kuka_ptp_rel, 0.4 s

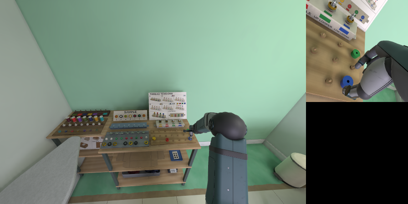R joints 10 38 104 2 0, 655 -91 57, 0 0 -100, 98 -18 0, 30, tips 15 16 124, 15 77 125, 6 44 74. Torso joints 610. Camera 29 180 764, 85 7 -52, 8 -100 0

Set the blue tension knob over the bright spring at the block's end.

PTP_REL {A1 0.42, A2 -0.12, A3 0.77, A4 -0.72, A5 -0.07}
GRIP(28.0)
SET_thumb({thumb_x 0.0, thumb_y 2.6, thumb_z 0.1})
SET_index({index_x 0.0, index_y -2.5, index_z 0.0})
